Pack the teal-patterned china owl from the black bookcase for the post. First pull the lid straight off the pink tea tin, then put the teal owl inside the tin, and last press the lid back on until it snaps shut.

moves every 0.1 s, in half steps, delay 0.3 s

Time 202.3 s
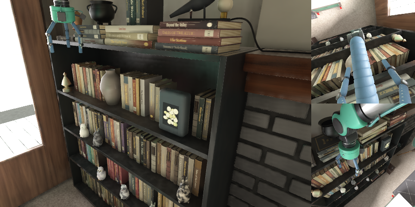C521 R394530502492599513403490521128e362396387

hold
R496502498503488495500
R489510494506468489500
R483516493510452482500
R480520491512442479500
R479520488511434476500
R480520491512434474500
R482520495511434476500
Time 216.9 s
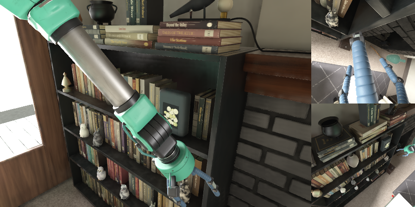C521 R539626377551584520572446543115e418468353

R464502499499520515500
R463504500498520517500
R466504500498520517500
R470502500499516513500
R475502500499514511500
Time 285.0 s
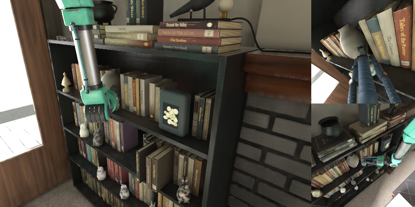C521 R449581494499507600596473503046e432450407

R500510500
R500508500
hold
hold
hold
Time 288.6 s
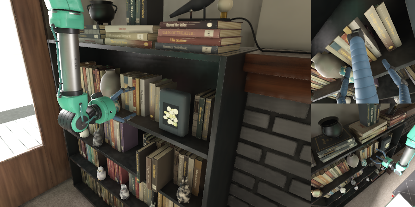C521 R473582471555506583583496445128e430451407

R526502528
R515500518
Re506494510
hold
hold
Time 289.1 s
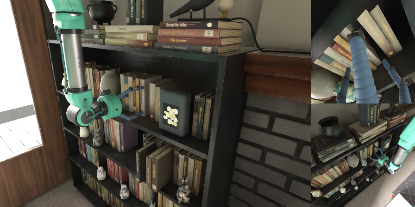C521 R482583478564505576576500435128e426452414

hold
hold
R499498502500508500500
R499498502500514500500
R498500504500516500500
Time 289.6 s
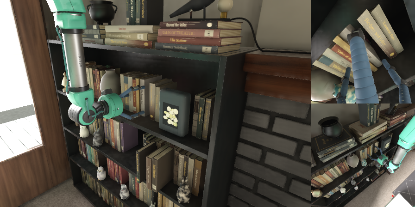C521 R483582478565505576576500435128e427451415

R501500503500514500500
R502500505500510500500
R504500509
R509500509
R511500506
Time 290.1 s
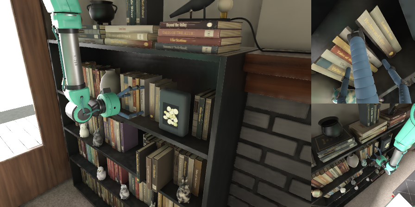C521 R483582479572505569569500428128e422451420

R511500504
R512498502
R512498507
R512498511
R511498513500498500500
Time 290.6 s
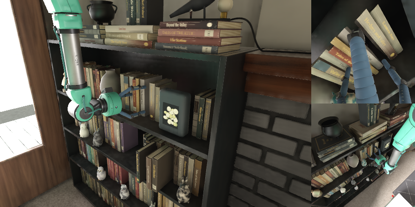C521 R485583481573505568568500427128e421452421

R509498512500496500500
R509498509500492500500
R508500511500488500500
R510500510500488500500
R509498509500488500500
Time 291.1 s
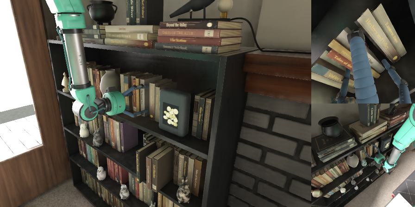C521 R488582483572505569569500428128e422452420

R505498507
hold
hold
R500500500499500502469
Re505498507
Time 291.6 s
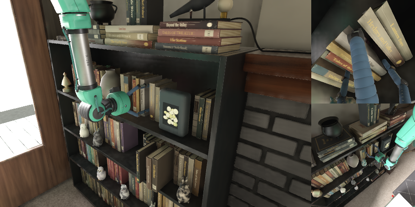C521 R490582486565505576576500435128e427452416

hold
hold
hold
hold
hold
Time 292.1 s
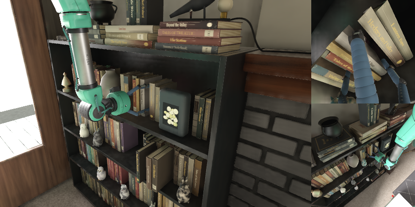C521 R489582486564506576577500436114e427452416

hold
hold
hold
hold
R502502501500502500500
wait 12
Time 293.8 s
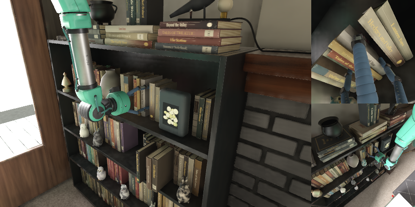C521 R489582486565505576576500435106e427452417

hold
hold
hold
hold
hold
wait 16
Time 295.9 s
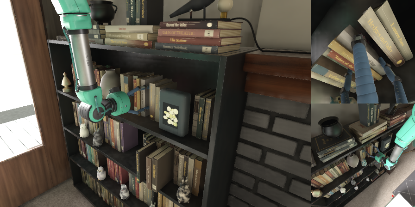C521 R489582486565505576576500435106e428452417

hold
hold
hold
hold
hold
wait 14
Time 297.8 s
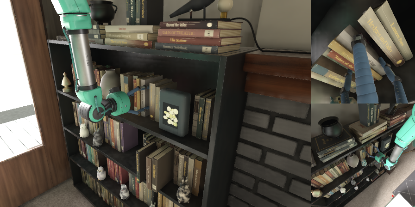C521 R489582486565505576576500435106e427452417

hold
hold
hold
hold
hold
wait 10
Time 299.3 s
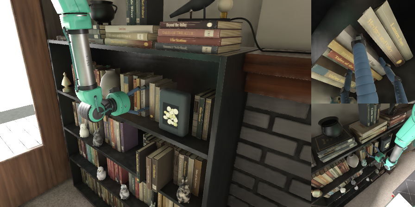C521 R489582486565505576576500435105e427452417

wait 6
R500498500
R496492498500500500500
R492486498501500498500
R487484502
R485484510503498499500
R485488515
R485490515506498497500
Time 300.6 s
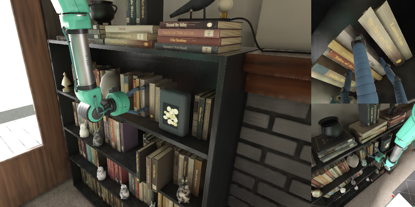C521 R489582485565505576576500435105e427452417

R482492515506496497500
R482492515
R490492501
R494492485505500498500
R498492470
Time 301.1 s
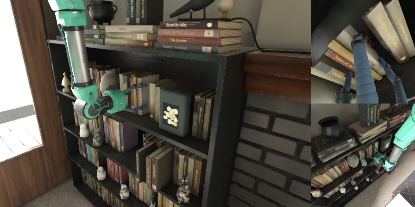C521 R485581488565506576576498435105e423450419

R499492461
R499492456
R497494460
R496494477
R499494493
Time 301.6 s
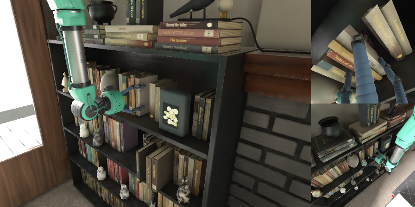C521 R483581483564506576576499436105e424449416

hold
hold
hold
hold
hold
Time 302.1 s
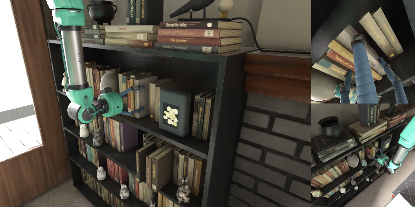C521 R483581478565506576576499435105e426449414

hold
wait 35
R514492487
R528490474
R532490470
R524492477505502498500
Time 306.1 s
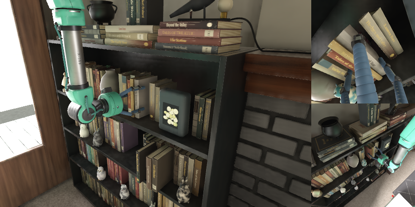C521 R483581478565506576576499435105e426449414

R519494483
R518494485
R519494483
R519492483
R519492483
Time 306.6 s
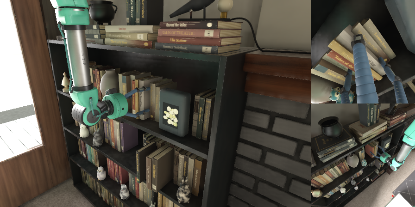C521 R489580472564506576577500436105e431449407

R520492484
R519494486
R518494485505504496500
R511494488
Re507504508
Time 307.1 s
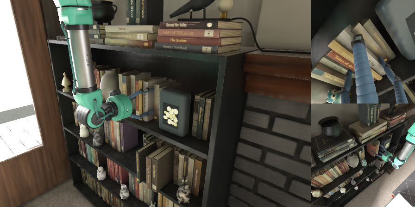C521 R494580468564506577577500436105e434449403

hold
hold
hold
hold
hold
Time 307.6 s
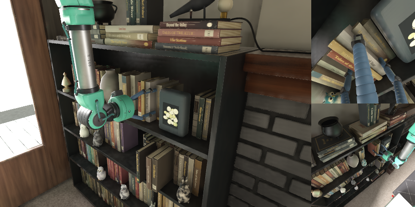C521 R496580466565506575576500435105e435449402

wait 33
R481490494
R461488488504498497500
R444488474
R439488457
R432492449
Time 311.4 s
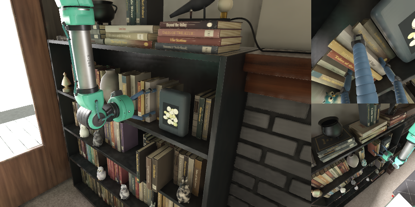C521 R495580466565506575576500434105e435449402

R429490447
R429490447
R429490447
R427492446
R429492447
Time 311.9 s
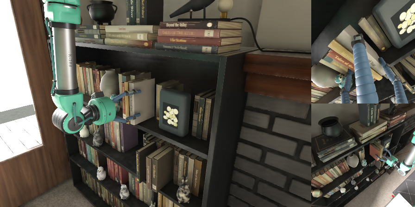C521 R478579455565506576576499435105e431447399

R428496449
R430506453
R443532471e526570528
R457560490
R468580508
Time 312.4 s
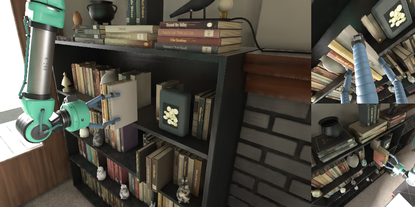C521 R460578441565506576576499435105e430448396

R474580513
R479580514
R482582515
R480580516
R480580516
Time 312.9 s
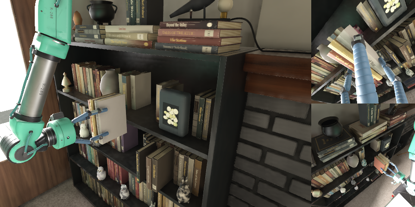C521 R447592437565505576576499435105e434471408

R480582516
R478580515
R481580514
R481580514
R480580516
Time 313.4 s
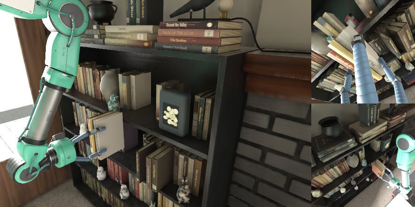C521 R442618443565505576576499435105e432498421

R483578518
R495572527
R510562540
R526540553e415498431
R540520556
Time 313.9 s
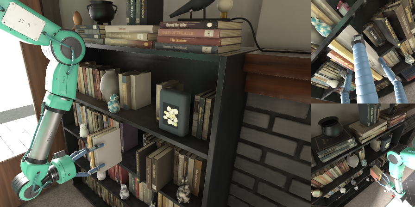C521 R437642447565505576576499435105e423521429

R553504566
R560498574e478482474
R555496566
R549492556
R553494561
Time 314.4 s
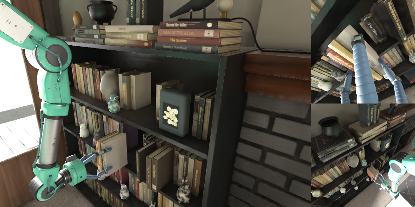C521 R445653461565506576576499435105e412524423

R551498557
R542496548
R537496541
R525498530
R515502518
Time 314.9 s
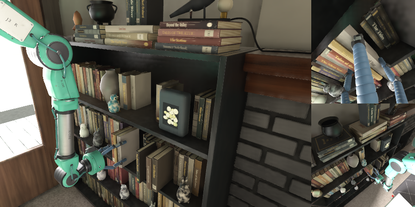C521 R459654478565506576576499435105e414522424

R507508508503500499500
R502508501502500501500
R499506497
hold
hold
